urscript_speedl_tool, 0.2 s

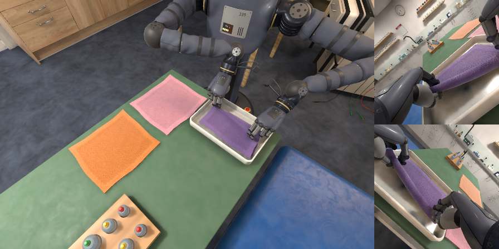R 139 643 542, -1 100 -1, -52 -2 -85, 0, tips 16 46 122, 24 55 125, 6 53 124, -10 41 60, -22 41 53. L 261 647 384, -25 94 -22, 71 33 62, 2, tips 17 -41 122, 23 -58 125, 6 -57 124, -10 -43 56, -22 -42 51. Base. Camera 679, 0 83 56, 100 0 0

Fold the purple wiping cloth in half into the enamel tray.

speedl(in_tool([0.000, 0.000, 0.000, 0.00, 0.00, 0.00]), a=5) # right
rq_move(233) # right
set_thumb([-0.004, -0.024, 0.000]) # right
set_index([0.000, 0.014, 0.001]) # right
set_middle([0.000, 0.013, 0.004]) # right
set_ring([0.000, 0.000, 0.000]) # right
set_little([0.001, -0.002, 0.007]) # right
speedl(in_tool([0.001, 0.002, -0.004, -0.03, -0.01, 0.00]), a=5) # left
rq_move(255) # left
set_thumb([-0.001, 0.012, 0.006]) # left
set_index([0.000, 0.000, 0.000]) # left
set_middle([0.002, -0.005, 0.004]) # left
set_ring([0.000, 0.003, 0.005]) # left
set_little([0.000, 0.000, 0.000]) # left
set_base([0.000, 0.000, 0.00])
